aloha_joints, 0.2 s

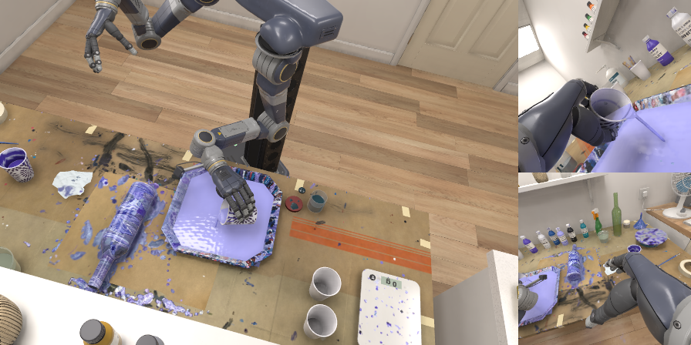R joints 28 50 -27 112 67 -98 46, 449 -58 1066, -17 68 -72, 97 26 1, 96, tips 15 -12 123, 21 106 124, 4 106 125, -13 107 122, -28 104 102. L joints 10 -5 -4 108 -82 -88 69, 324 460 866, -10 71 -69, -8 -70 -71, 48, tips 15 -15 124, 21 -78 125, 4 -78 125, -12 -76 121, -27 -73 109. Torso joints 520. Camera 625 857 1784, -38 -44 -81, -84 52 12
[0.179, -0.091, -0.077, 1.893, -1.437, -1.532, 1.205, 0.50, 0.015, -0.015, 0.124, 0.021, -0.078, 0.125, 0.004, -0.078, 0.125, -0.012, -0.076, 0.121, -0.027, -0.073, 0.109, 0.487, 0.876, -0.471, 1.952, 1.162, -1.702, 0.797, 1.00, 0.015, -0.012, 0.123, 0.021, 0.106, 0.124, 0.004, 0.106, 0.125, -0.013, 0.107, 0.122, -0.028, 0.104, 0.102, 0.520]

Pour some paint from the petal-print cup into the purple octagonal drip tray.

[0.180, -0.092, -0.077, 1.895, -1.436, -1.532, 1.204, 0.34, 0.015, -0.024, 0.123, 0.021, -0.072, 0.124, 0.004, -0.076, 0.124, -0.012, -0.075, 0.121, -0.027, -0.073, 0.109, 0.487, 0.875, -0.471, 1.952, 1.162, -1.702, 0.797, 1.00, 0.015, -0.012, 0.123, 0.021, 0.106, 0.124, 0.004, 0.106, 0.125, -0.013, 0.107, 0.122, -0.028, 0.104, 0.102, 0.520]
